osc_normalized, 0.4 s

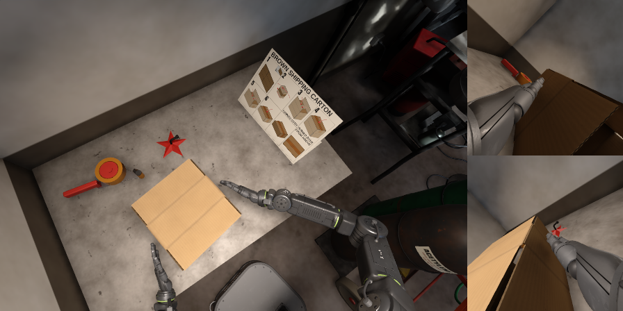R 522 -204 885, 23 92 -31, 95 -29 -15, 24, tips 46 87 62, 23 120 81, 3 126 89, -15 122 81, -33 103 72. L 524 64 858, 19 -98 2, -98 -19 -9, 25, tips 47 -87 63, 22 -121 82, 4 -129 86, -15 -121 82, -33 -103 71. Base. Camera 457 -52 1821, 19 -30 -94, -71 -70 8

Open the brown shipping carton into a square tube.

[-0.034, -0.008, -0.122, 0.233, -0.348, 0.088, 0.45, 0.000, 0.000, 0.000, 0.000, 0.000, 0.000, 0.000, -0.023, 0.023, 0.000, 0.000, 0.000, 0.000, 0.000, 0.000, -0.020, 0.001, -0.045, 0.032, -0.082, -0.200, 0.39, 0.000, 0.000, 0.000, 0.000, 0.000, 0.000, 0.000, 0.000, 0.000, 0.000, 0.000, 0.000, 0.000, 0.000, 0.000, 0.000, 0.000, 0.000]
